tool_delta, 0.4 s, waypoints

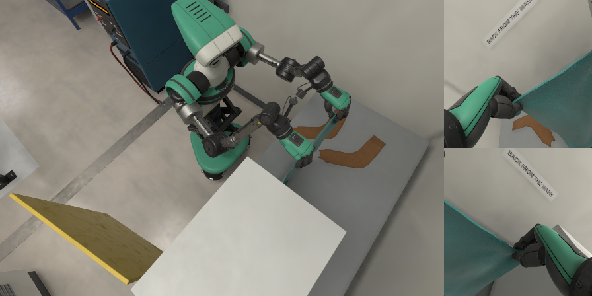R 251 726 270, 24 95 -22, 71 -33 -62, 0, tips 15 41 125, 21 51 126, 4 49 126, -12 48 122, -27 49 110. L 396 733 433, 25 94 -21, -71 33 63, 0, tips 14 -44 124, 22 -52 126, 3 -50 127, -12 -47 122, -28 -49 110. Base. Camera 1993, -5 91 40, 100 5 0

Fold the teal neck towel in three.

R500440497513500500501t508545472i497474486m502486492r500500500l500500500 L500560498487501500500t507459473i496526486m503517490r500499500l500500500
